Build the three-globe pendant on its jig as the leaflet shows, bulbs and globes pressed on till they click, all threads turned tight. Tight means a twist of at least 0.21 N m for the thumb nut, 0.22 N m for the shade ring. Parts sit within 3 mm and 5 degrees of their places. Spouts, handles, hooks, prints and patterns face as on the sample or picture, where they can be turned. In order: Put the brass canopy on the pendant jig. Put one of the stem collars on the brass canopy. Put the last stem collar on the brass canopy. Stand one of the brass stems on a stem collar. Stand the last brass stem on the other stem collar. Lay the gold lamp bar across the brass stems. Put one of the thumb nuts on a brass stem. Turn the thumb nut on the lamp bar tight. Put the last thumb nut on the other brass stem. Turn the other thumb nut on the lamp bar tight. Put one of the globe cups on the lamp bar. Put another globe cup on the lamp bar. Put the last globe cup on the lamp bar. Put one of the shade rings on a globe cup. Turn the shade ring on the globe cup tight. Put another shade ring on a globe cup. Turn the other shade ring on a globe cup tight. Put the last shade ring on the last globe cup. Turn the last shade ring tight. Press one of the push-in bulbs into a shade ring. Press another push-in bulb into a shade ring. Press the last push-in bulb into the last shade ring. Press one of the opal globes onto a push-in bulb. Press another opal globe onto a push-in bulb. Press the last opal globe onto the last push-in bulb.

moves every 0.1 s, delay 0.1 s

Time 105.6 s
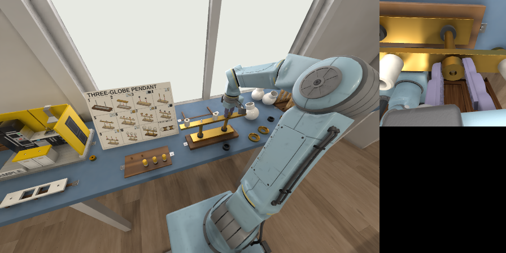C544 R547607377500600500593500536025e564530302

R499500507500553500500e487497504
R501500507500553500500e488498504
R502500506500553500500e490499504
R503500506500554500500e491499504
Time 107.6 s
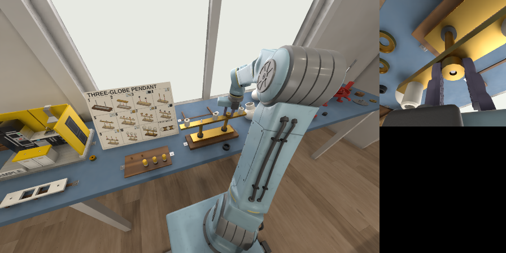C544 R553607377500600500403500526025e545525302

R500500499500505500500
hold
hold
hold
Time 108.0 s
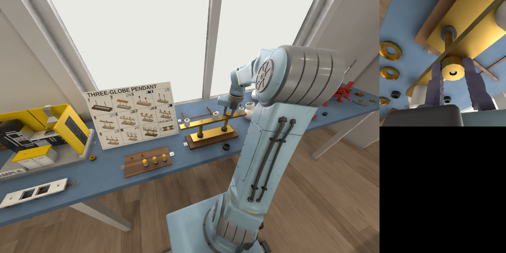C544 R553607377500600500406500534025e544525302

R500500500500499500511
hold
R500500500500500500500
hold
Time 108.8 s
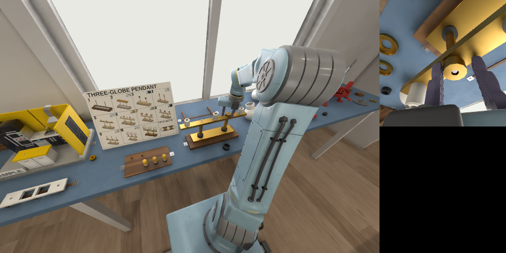C544 R554607378500600500400500509036e546526302

R500499507500451500500
R498500507500448500500
R496500507500447500500
R494500506500446500500
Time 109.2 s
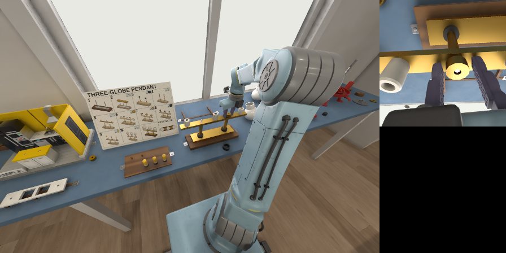C544 R554606381500600500422500437036e548527304

R494500505500446500500
R493500504500446500500e509502503
R492500502500446500500e509502501
R492500500500447500500e507502500
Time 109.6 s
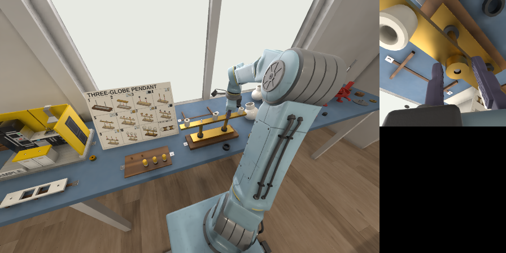C544 R551607382500600500492500400036e551528306

R492500499500446500500e506501499
R492500497500447500500e507500498
R493500495500447500500
R494500494500447500500
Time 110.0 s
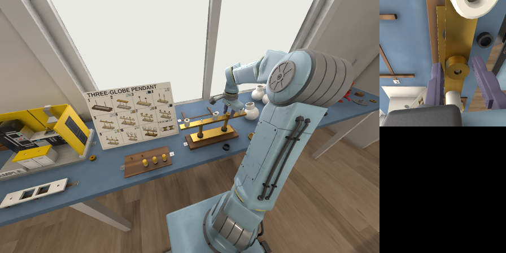C544 R547607381500600500566500425036e554528305

R496500494500446500500
R497500493500446500500e509500494
R499500492500446500500e510500493
R500500492501446500500e510500492
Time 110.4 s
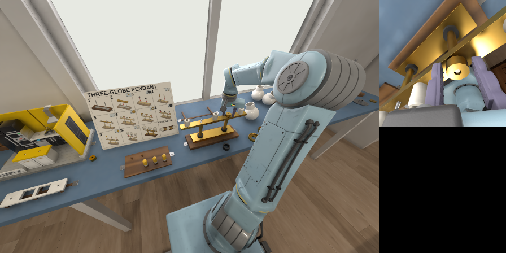C544 R546607378500600500600500497036e557528302

R501500492501447500500e511500493
R503500492500448500500e512501494
R505500494500448500500e513503495
R506500495500447500500e515504496
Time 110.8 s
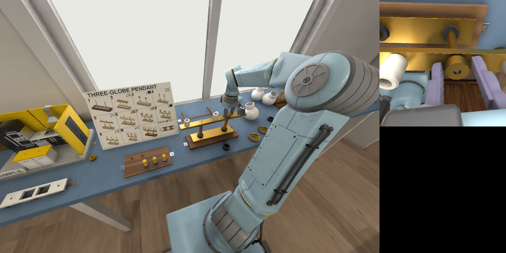C544 R547607375500600500572500569036e563529300

R507500495500447500500e517505496
R507500497500447500500e520506498
R508500499500447500500e522508500
R508500501500446500500e523510501
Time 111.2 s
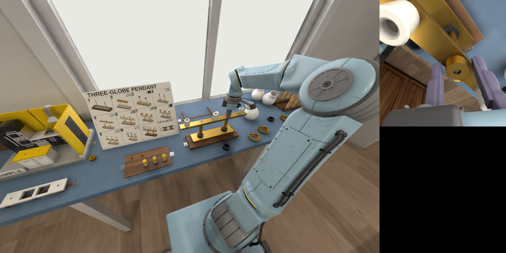C544 R550607374500600499501501600036e571531299

R508501502500446500500e523512503
R507500504500447500500e522513504
R507500505500448500500e521513506
R505500505500452500500e518512507
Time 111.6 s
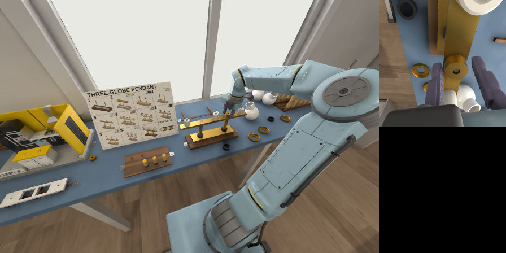C544 R553607375500600499429500570036e580537301

R502500505500459500500e514511507
R500500505500471500500
R498501503500486500500
R498500501500497500472
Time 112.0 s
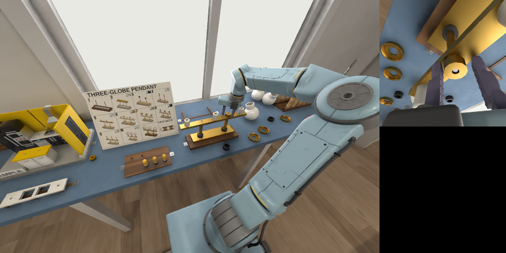C544 R554607377500600500406500533036e585540303

hold
hold
hold
hold
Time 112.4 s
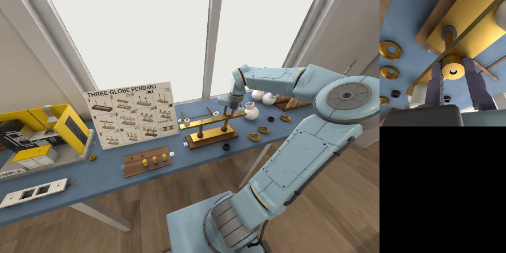C544 R553607377500600500406500533025e584540303

hold
hold
hold
R500500498500514500500
R499500497500530500500
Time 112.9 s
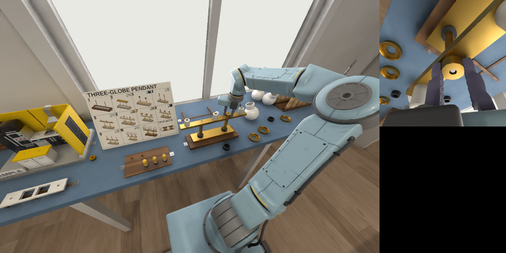C544 R553607377500600500407500536025e584539303

R497500496500542500500
R496500496500548501500
R495500497500552501500e483489495
R495500497500553500500e482490496
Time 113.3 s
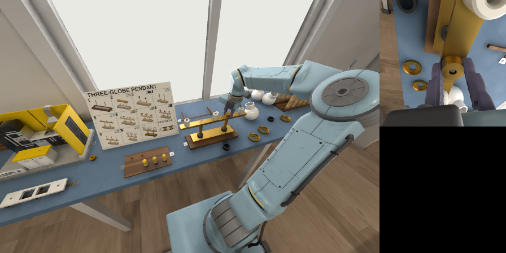C544 R552607375500600500447500585025e576534301

R494500499500553500500e481490497
R494500500500553500500
R494500501500554500500
R494500502500554500500
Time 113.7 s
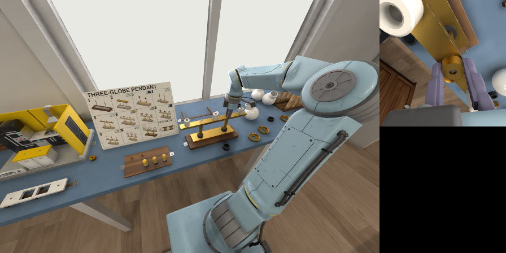C544 R550607375500600500524500597025e567530300

R494500503500554500500e483495502
R495500505500554500500e486497504
R496500505500554500500e487497505
R497500506500553500500e488498505
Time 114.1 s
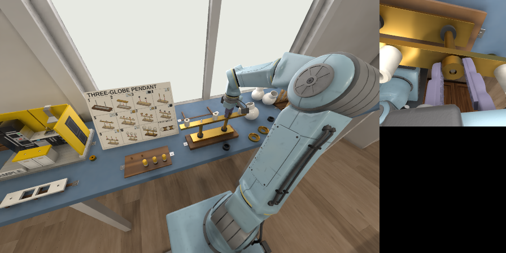C544 R548607376500600500587500549025e561528301

R499500506500554500500
R500500507500554500500
R501500507500554500500
R502500506500554500500
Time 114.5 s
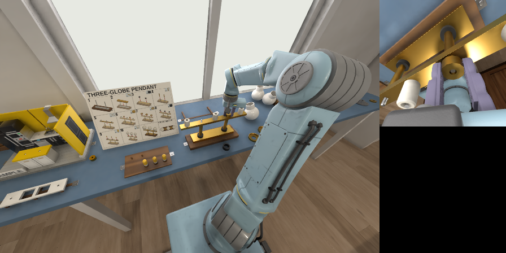C544 R547607379500600500596500471025e555528303

R503501506500554501500e495501505
R504501505500553501500e497501504
R505501504500553501500e495500503
R506501503500554501500e494500502
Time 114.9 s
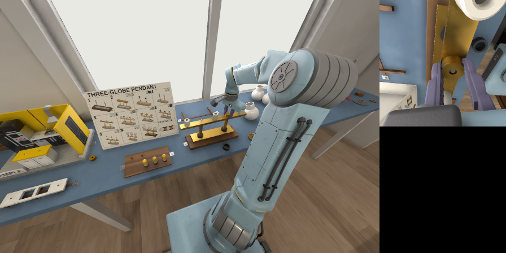C544 R549607381500600500545500411025e552528304

R506501501500554501500e494499501
R506501500500553501500e495499500
R506501499500553500500e495499499
R506501498500554500500
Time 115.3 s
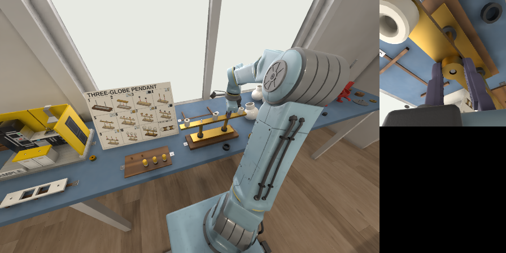C544 R551607381500600500467500406025e550527305

R505501497500554500500
R504501496500553500500
R503501495500554500500
R502501495500553500500
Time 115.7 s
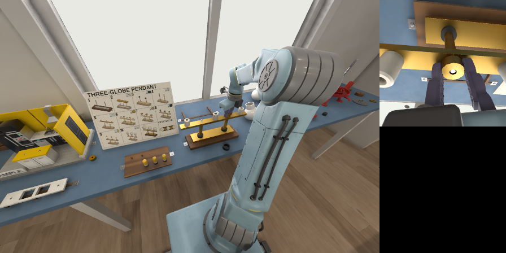C544 R553607379500600500409500459025e546526304

R501501495500548500500
R500501496500537500500e498498496
R500501497500528500500e498498497
R500500498500521500500
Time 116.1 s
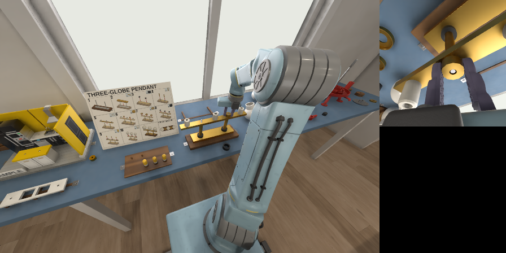C544 R553607377500600500402500522025e544525302

R500500499500511500500
hold
hold
R500500500500500500511
